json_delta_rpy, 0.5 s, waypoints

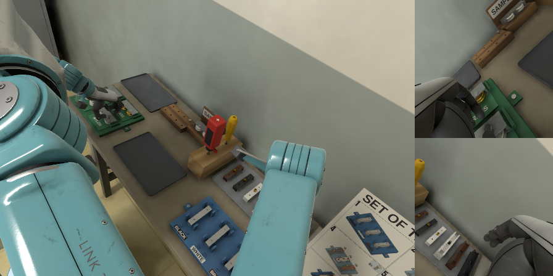R 405 -441 264, 0 0 -100, 100 0 0, 96, tips 15 -12 123, 21 106 124, 4 106 125. L 328 188 41, 0 -1 -100, -100 0 0, 12, tips 18 -27 106, 18 -65 108, 6 -43 73. Base. Camera 42 -502 706, 56 44 -71, 73 -66 17

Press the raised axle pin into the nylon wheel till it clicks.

{"right": {"position": {"x": 0.1, "y": 0.0, "z": -0.1}}, "left": {"position": {"x": 15.3, "y": 2.8, "z": -9.7}, "rotation": {"roll": 0.1, "pitch": -0.1, "yaw": -0.1}, "thumb": {"thumb_x": -0.9, "thumb_y": -0.2, "thumb_z": 0.0}, "index": {"index_x": 0.1, "index_y": -0.8, "index_z": 0.0}, "middle": {"middle_x": 0.0, "middle_y": 0.0, "middle_z": 1.6}}, "base": {"forward": 0.1, "left": 0.0, "turn_left": 0.0}}
